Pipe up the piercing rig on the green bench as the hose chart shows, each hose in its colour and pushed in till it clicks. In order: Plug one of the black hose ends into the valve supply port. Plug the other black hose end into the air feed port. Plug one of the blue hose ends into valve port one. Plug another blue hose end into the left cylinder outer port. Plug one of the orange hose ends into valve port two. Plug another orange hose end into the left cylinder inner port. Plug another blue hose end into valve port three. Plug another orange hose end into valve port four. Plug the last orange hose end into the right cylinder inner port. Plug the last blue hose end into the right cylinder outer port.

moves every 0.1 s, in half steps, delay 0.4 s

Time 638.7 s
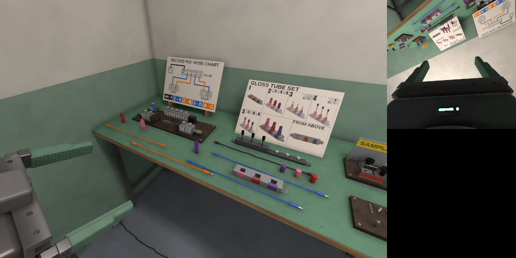C533 R466549297560530574434467567110e369467285

hold
R500500502 B503499497
B510495489
B519489478
B529484468
B538479458
R500500504 B545475450
B550472443
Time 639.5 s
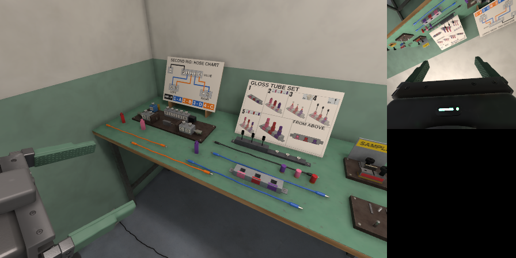C533 R468549298562530573435467569110e370467287

B554469439
B556467436
B557466435
B556467436
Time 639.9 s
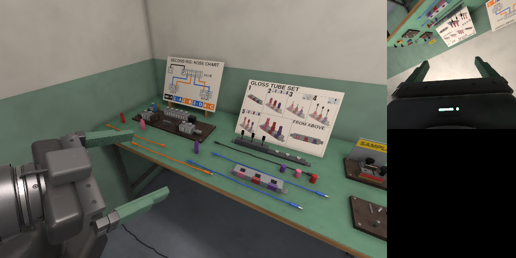C533 R481549305571530564445467577110e381467305

B554469438
B550472443
B544475450
B537479458
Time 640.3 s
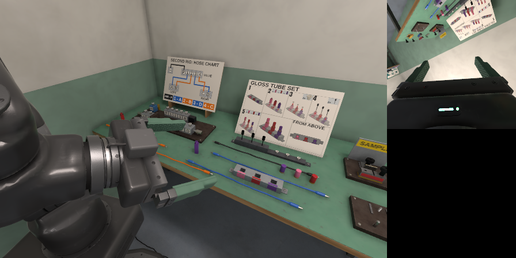C533 R505549311583530547463467587110e410467336

B529484467
B520490478
B510495489
hold
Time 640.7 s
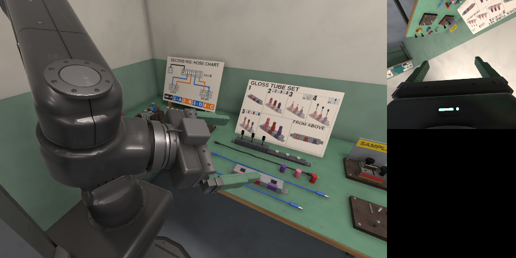C533 R520549313589530535476467591110e427467348

hold
hold
hold
hold
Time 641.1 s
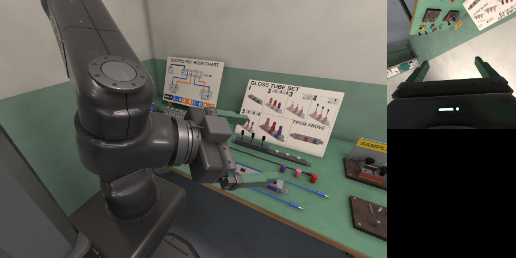C533 R527549312591530529481467592110e438467355

R498500508496492498500
R497500514492482495491
R495502522485470489500
R492504531479458483483
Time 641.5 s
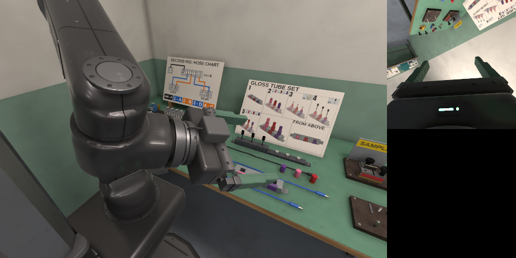C533 R526549312591530529481467592110e438467355

R490504537473448482500
R488506541471442480483
R485506543471440480500
R482508539471440480492
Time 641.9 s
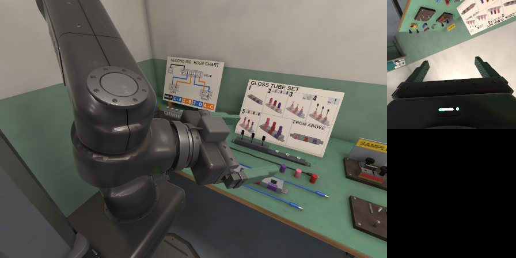C533 R525549316586528542464476590110e441466350

R482508539471440480500
R484508539471440480492
R482510537471440480500
R482510535471442480493
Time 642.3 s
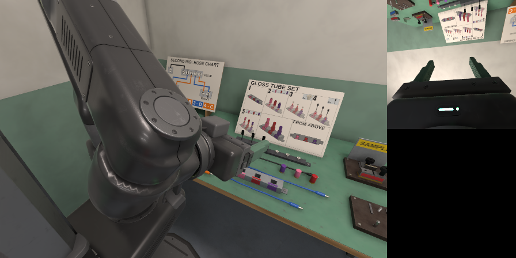C533 R522550324566528569427503568077e448465339

R482510535471442480500
R480512535471440480492
R480512533471440480500
R480512533473440480493
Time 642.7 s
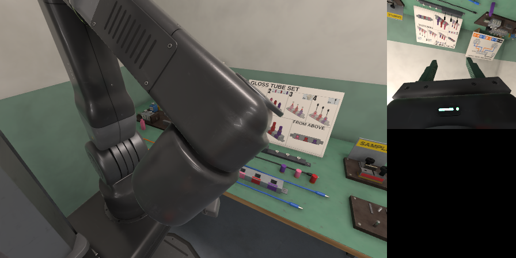C533 R518553332536537586407527527062e453465334

R480512533473440478500
R482514533473440478493
R480514535473442480500
R480514535475440480494
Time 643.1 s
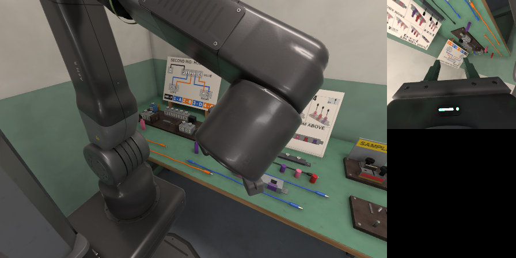C533 R514555340500555583415543471047e454465335

R480514537477440477500
R480516539479440477495
R479516543479438479500
R479518545481438479496
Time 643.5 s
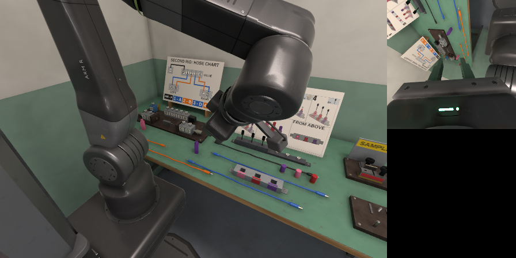C533 R510558346478570568441546434034e452465337

R479518549483438479500
R479518553483436481500
R478520559485436483500
R476522566489436485500
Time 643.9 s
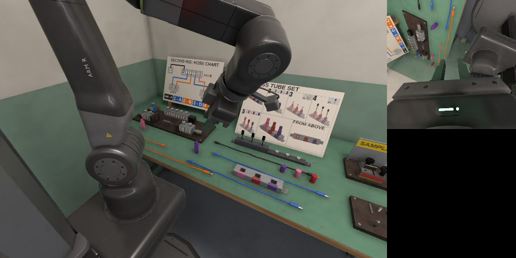C533 R506562354465584541486539409025e446465337

R474524572493434486500
R473526578495434486497
R471528584495434488500
R471528586495434490500
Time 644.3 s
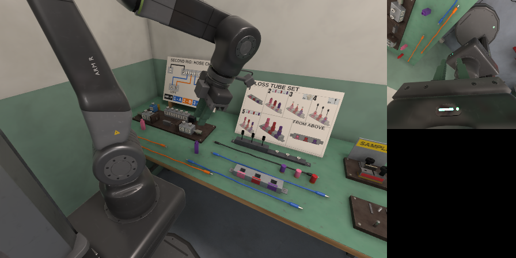C533 R501566366465593513536526410025e444465335

R471528590495432490500
R472528592495432490500
R472528594495434490500
R472528596496434492500
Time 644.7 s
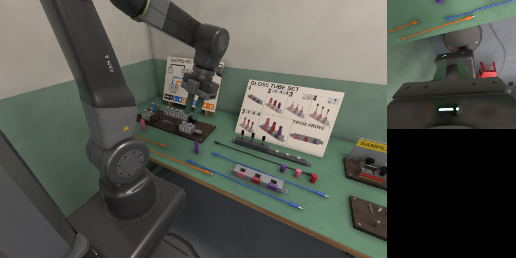C533 R495572383473596491578516439023e450465338

R470528600496432492500
R470528600493432490500
R470530604493434490500
R471530608494434492500
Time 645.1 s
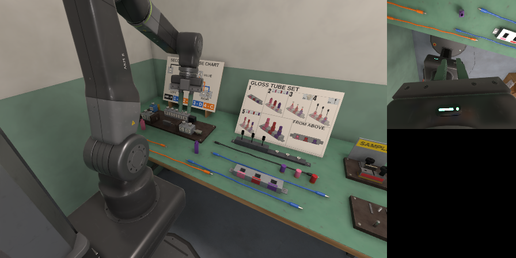C533 R488578404489597477599507485022e455466352

R473530610492432493500
R473528610492434493500
R472526604494438492500
R476524592496446494500
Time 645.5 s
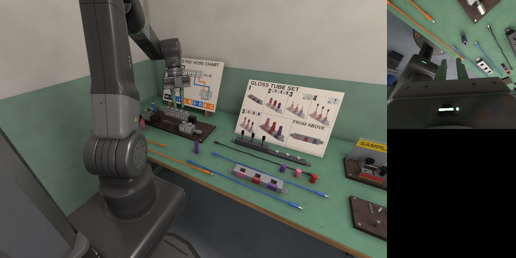C533 R481584426510595471593501536022e453470372

R484518567496460496500
R493512543498474496500
R499504518500488498500
R502500504
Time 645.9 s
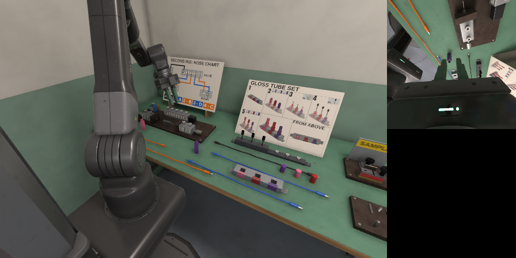C533 R474590450529592475566500575022e447479391

hold
hold
hold
R500498496
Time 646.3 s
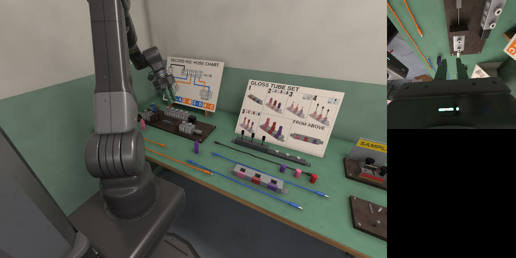C533 R472592458535591478552500585022e443483398

R500498494
R500496492
hold
R502498496
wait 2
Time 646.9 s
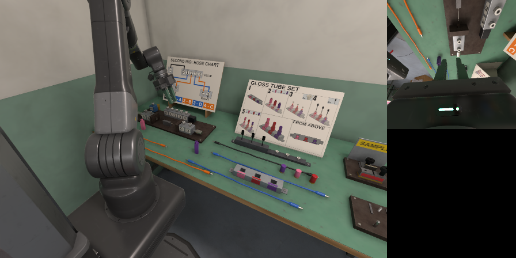C533 R472592458535591478553500585022e443483398

R513502491
R529508482502500500500
R552514467504502498500
R573518455
R589522446502502498500
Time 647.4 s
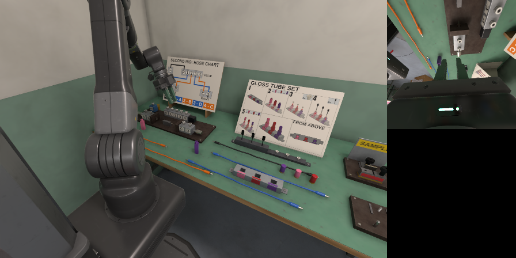C533 R472592457535591478553500585022e444483397

R599526442
R602526440500502498500
R602524438
R600524438500500496500
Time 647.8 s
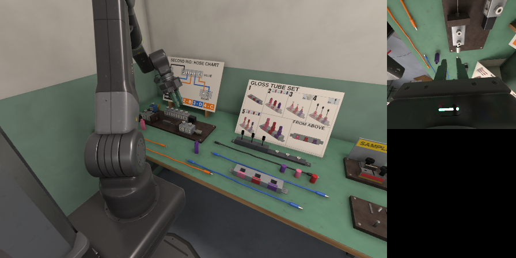C533 R485596450535591479553499585022e451481395

R600524438
R600524440
R600524440500500498500
R600524440
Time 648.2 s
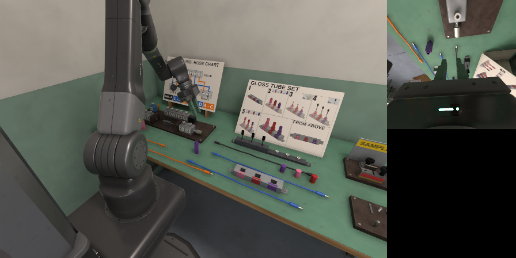C533 R508602438536591479555498584022e462481394

R600524438498500496500
R602524440
R602522440
R602522440
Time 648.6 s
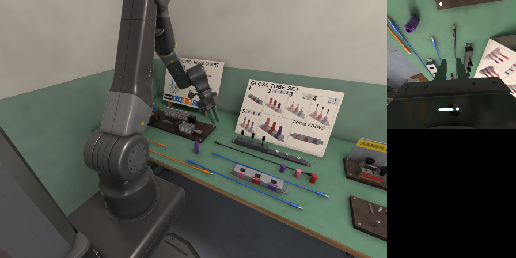C533 R527607427537591479554498584022e472483393

R600522440498500498500
R601524442
R601524442498498496500
R602522440
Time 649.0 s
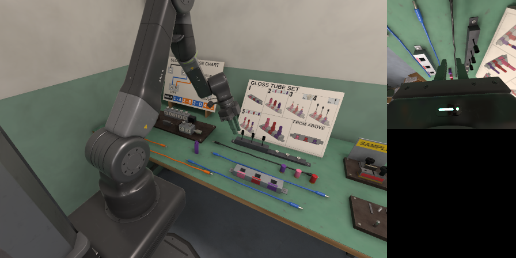C533 R552613412537590478555498584022e491488390

R602522440
R600524440498500498500
R599522444
R593520448498500498500
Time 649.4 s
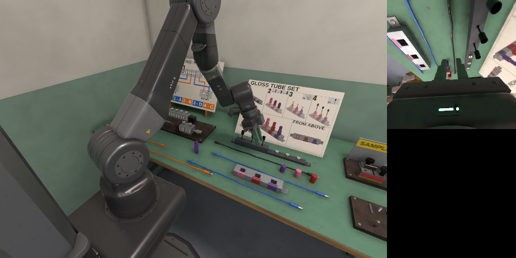C533 R575619400538589477554499584022e506495386

R581518453
R558512464498500498500
R537506478
R517500491
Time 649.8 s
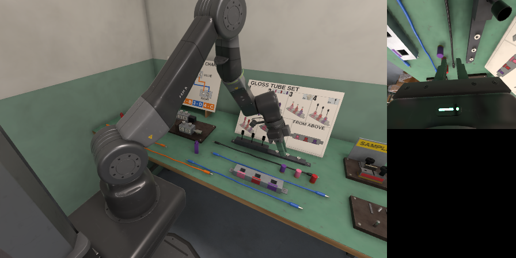C533 R594624389538589476554499584022e517501382

hold
hold
hold
hold
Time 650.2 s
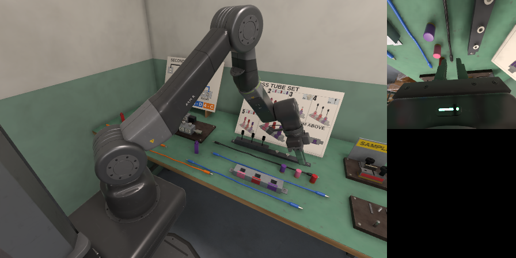C533 R608627381539589475554500584022e526508378

hold
R496498502
R494498504
R496498502
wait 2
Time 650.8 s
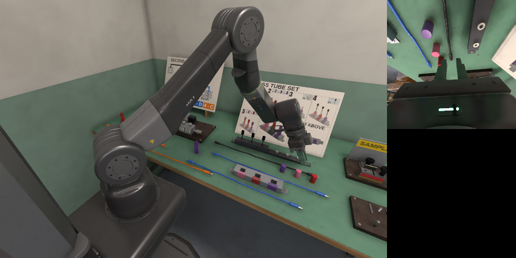C533 R609627381539588475554500584022e526508378

R505506492
R515514485500500498500
R528524474
R534532470498498498500
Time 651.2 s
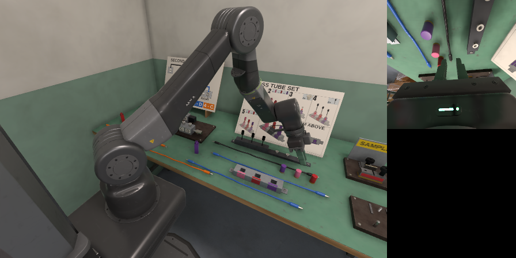C533 R609627381539588475554500584022e526508378

R526538474
R515538485500500498500
R506526494
R500514498
